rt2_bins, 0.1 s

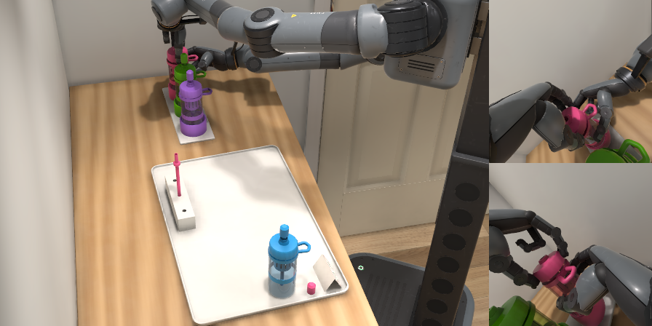R 720 -33 89, 51 82 -25, 85 -53 0, 50, tips 18 12 123, 26 78 125, 6 78 124, -14 43 57. L 721 -30 149, 1 0 -100, -44 90 0, 51, tips 17 -11 124, 26 -78 125, 6 -79 125, -13 -40 60. Camera -85 1511 1183, 28 -72 -64, -93 -37 0

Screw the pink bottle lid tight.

0 128 128 128 128 128 128 161 128 128 128 128 128 128 128 128 128 128 128 128 129 128 128 128 128 143 116 128 129 128 128 128 128 128 127 128 128 128 128
